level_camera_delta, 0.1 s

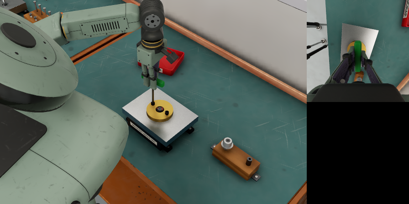R -8 813 880, 0 100 0, 58 0 82, 14. Base. Camera 1006, 0 72 69, 100 1 0

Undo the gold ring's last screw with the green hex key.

R500500500500444501486
